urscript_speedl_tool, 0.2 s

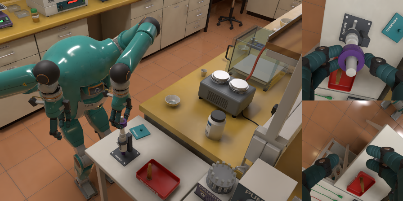R -283 667 636, 0 100 0, 7 0 100, 39, tips 0 -29 145, 12 28 146, -12 28 146. L -91 754 774, 0 100 0, 51 0 86, 28, tips 0 23 145, 12 -22 146, -12 -23 146. Base. Camera 968, 2 64 77, 100 -3 0

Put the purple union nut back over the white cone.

speedl(in_tool([0.000, 0.000, 0.000, 0.00, 0.00, 0.00]), a=5) # right
rq_move(175) # right
set_thumb([0.000, 0.000, 0.000]) # right
set_index([0.000, 0.000, 0.000]) # right
set_middle([0.000, 0.000, 0.000]) # right
speedl(in_tool([0.001, 0.001, 0.127, -0.01, 0.00, -0.57]), a=5) # left
rq_move(228) # left
set_thumb([0.000, 0.000, 0.000]) # left
set_index([0.000, 0.000, 0.000]) # left
set_middle([0.000, 0.000, 0.000]) # left
set_base([0.000, 0.000, 0.00])
